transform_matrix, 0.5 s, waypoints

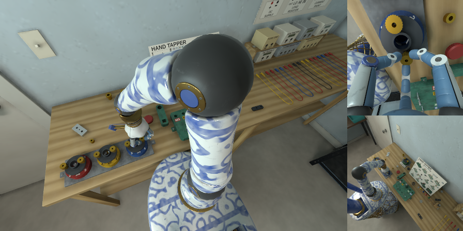R 330 148 79, 1 0 -100, 69 -72 1, 19, tips 0 -16 145, 18 7 146, -15 11 145. Base. Head -22 55. Camera 7 124 676, 53 -21 -82, -37 -93 0
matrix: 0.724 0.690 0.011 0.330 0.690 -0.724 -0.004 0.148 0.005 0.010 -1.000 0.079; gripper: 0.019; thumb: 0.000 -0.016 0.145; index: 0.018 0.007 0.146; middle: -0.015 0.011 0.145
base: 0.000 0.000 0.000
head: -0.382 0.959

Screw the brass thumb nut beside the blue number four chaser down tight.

matrix: 0.923 -0.385 0.014 0.332 -0.385 -0.923 -0.001 0.150 0.013 -0.005 -1.000 0.080; gripper: 0.004; thumb: 0.000 -0.008 0.141; index: -0.001 0.009 0.138; middle: -0.005 -0.002 0.138
